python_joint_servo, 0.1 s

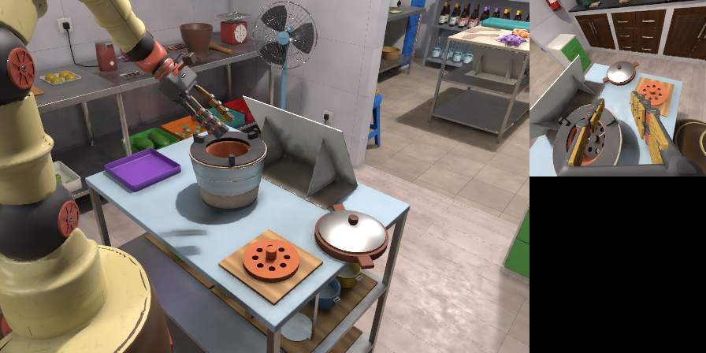R joints -59 1 39 91 -54 64 -42, 469 344 1136, 62 -38 -69, -66 -73 -18, 54. Torso joints 267. Base. Camera 126 -585 1569, 39 76 -52, 90 -44 1
arm.servo_j([-1.035, 0.013, 0.679, 1.592, -0.945, 1.113, -0.741])
arm.gripper.move(0.054)
torso.move(0.267)
base.move(0.000, 0.000, 0.000)

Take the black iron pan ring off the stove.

arm.servo_j([-1.091, 0.028, 0.719, 1.616, -1.052, 1.077, -0.736])
